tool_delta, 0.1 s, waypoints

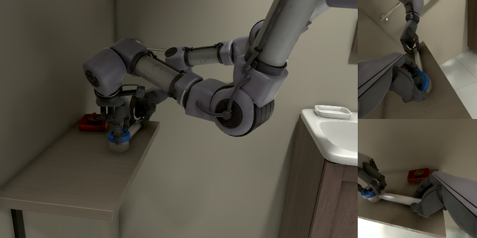R -109 395 1010, -15 71 -69, -98 0 22, 14, tips 15 31 124, 21 58 125, 5 61 125, -12 43 56, -28 41 51. L -140 372 854, -1 100 -1, -3 -1 -100, 52, tips 15 -14 124, 24 -80 125, 5 -82 125, -11 -40 64, -27 -38 57. Base. Camera 415, 2 35 94, 100 -4 0

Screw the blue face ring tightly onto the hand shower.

R499497503499499501487t503532486i499483492m500484492r500500500l500500500 L500500500501500555485t502469493i499515498m500517496r500500497l500500498 B500500500
